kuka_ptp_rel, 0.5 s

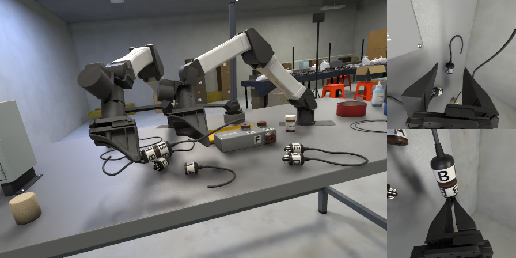R joints 12 47 61 33 76 71, 629 -98 86, 56 36 -75, 60 44 66, 7. L joints 52 46 65 53 136 -25, 456 11 72, 68 29 -67, 64 21 74, 58. Camera 977 197 250, -89 -38 -26, -36 92 -12

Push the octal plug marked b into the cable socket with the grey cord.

R: PTP_REL {A1 -2.14, A2 4.85, A3 -5.75, A4 -3.90, A5 0.05, A6 -0.70}
R: GRIP(0.0)
L: PTP_REL {A1 -7.37, A2 -6.60, A3 7.47, A4 -8.17, A5 -20.38, A6 -3.37}
